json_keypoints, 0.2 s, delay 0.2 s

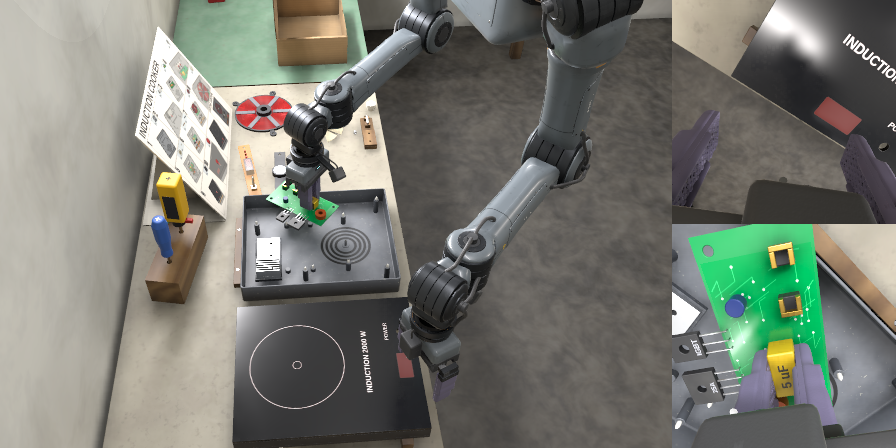R 330 -101 871, -1 0 -100, -78 -62 0, 17. L 280 399 935, 0 0 -100, 17 -98 0, 94. Base. Camera 595 902 1900, -21 -65 -73, -95 31 0
{"right": {"points": [330.8, -101.5, 990.6, 344.6, -89.9, 870.5, 315.5, -113.0, 870.7]}, "left": {"points": [279.7, 399.2, 1055.3, 289.5, 343.3, 935.2, 269.7, 455.6, 935.4]}, "base": [0.0, 0.0, 0.000]}

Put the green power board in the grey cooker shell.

{"right": {"points": [350.5, -66.3, 991.0, 359.9, -64.0, 871.0, 340.5, -68.9, 871.1]}, "left": {"points": [280.0, 399.3, 1055.2, 289.8, 343.3, 935.1, 270.0, 455.5, 935.2]}}
